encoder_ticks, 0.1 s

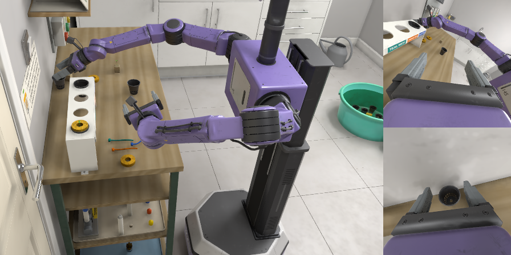R joints 92 38 69 48 73 24 25, 818 -400 85, 85 -5 -53, -6 -100 0, 77. L joints 139 44 28 112 60 -52 91, 493 56 228, 11 -98 -16, -92 -16 37, 94. Torso joints 674. Base. Camera 556 1084 961, -18 -76 -63, -98 17 8
3096,2486,2830,2595,2874,2324,2327,77,3633,2548,2371,3320,2729,1459,3083,94,674,0,0,2048

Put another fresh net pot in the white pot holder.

3069,2464,2840,2554,2902,2305,2302,69,3634,2548,2370,3321,2729,1459,3082,94,674,0,0,2048
